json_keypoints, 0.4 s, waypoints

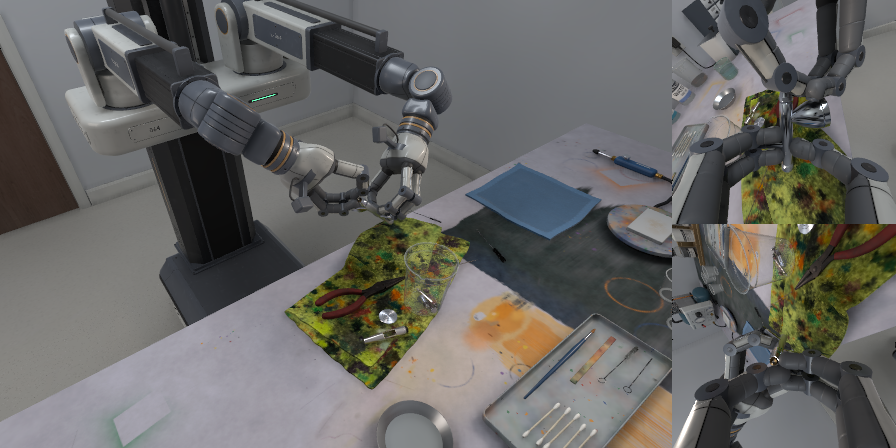R 696 10 133, 28 69 -66, -54 -46 -71, 0, tips 0 -3 127, 12 3 129, -12 3 129. L 721 36 101, 33 -73 -60, -91 -7 -41, 5, tips 0 14 130, 12 -9 131, -12 -7 131. Camera 1149 -351 543, -65 44 -62, 59 81 -3
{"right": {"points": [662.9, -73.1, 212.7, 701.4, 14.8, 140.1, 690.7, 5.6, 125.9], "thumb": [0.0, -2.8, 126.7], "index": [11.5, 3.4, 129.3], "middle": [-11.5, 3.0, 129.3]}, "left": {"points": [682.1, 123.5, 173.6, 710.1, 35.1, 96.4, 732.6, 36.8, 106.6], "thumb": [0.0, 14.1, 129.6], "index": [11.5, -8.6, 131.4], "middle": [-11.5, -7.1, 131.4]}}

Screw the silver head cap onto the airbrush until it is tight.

{"right": {"points": [668.4, -71.0, 216.0, 710.4, 12.6, 140.1, 692.5, 11.0, 131.2], "thumb": [0.0, -0.7, 126.0], "index": [11.5, -0.6, 127.3], "middle": [-11.5, -0.6, 127.9]}, "left": {"points": [679.3, 122.1, 173.7, 709.2, 33.9, 97.4, 727.3, 35.0, 105.8], "thumb": [0.0, -3.4, 118.8], "index": [11.5, 10.0, 116.7], "middle": [-11.5, 10.9, 117.7]}}
